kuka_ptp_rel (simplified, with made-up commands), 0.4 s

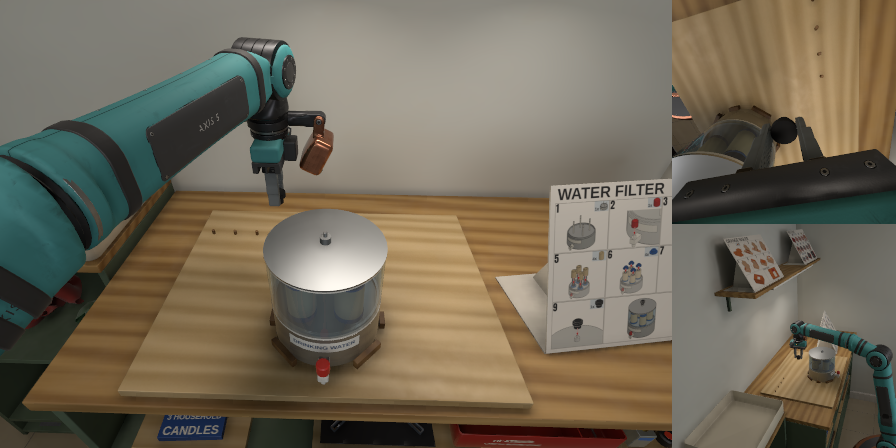R joints 31 8 80 0 92 74, 644 -348 209, 0 1 -100, 97 -26 0, 32. Camera 65 -326 573, 77 -19 -61, -23 -97 1

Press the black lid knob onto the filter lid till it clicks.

PTP_REL {A1 6.64, A2 -4.40, A3 1.31, A4 -0.02, A5 3.12, A6 -6.63}
GRIP(21.2)
